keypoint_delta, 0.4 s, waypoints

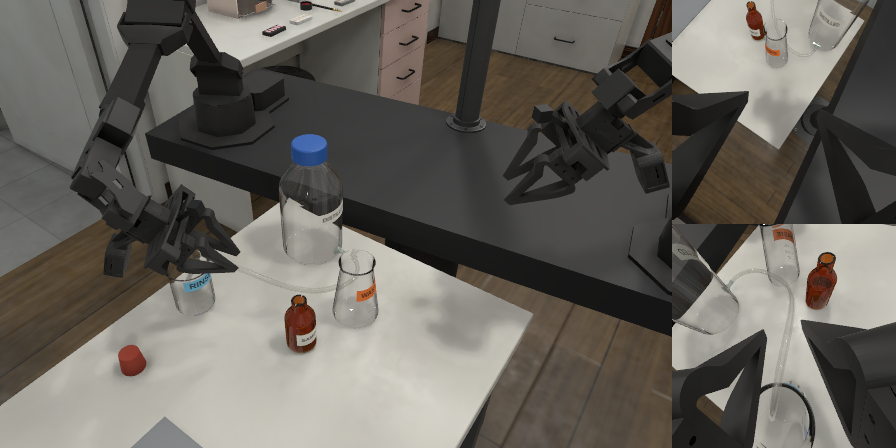R -149 502 545, 74 67 1, 7 -6 -100, 34. L 226 379 549, -59 80 5, 24 12 96, 66. Camera 1408, 0 63 78, 100 0 0

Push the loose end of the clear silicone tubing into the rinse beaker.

R469441497498501521501498479 L500500500500500500500499500
